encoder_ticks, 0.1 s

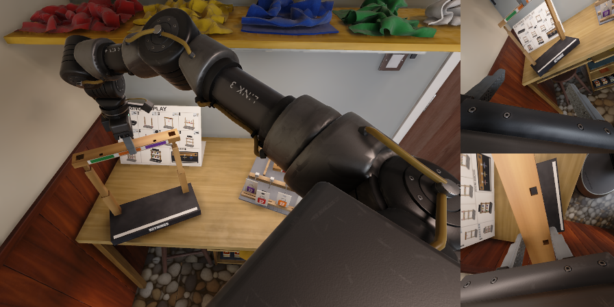R joints 102 5 -127 48 -70 32 67, 679 -198 346, 0 0 -100, -92 39 0, 43. L joints -27 34 -24 139 -5 -26 150, 341 138 268, 75 -59 -30, -59 -40 -69, 110. Torso joints 928. Base. Head -45 46. Camera 107 -57 825, 49 -49 -72, -71 -71 0
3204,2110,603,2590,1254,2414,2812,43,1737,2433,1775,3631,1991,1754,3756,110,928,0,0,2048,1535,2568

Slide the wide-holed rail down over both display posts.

3197,2114,607,2594,1258,2406,2816,23,1736,2433,1775,3631,1991,1754,3756,110,928,0,0,2048,1534,2568
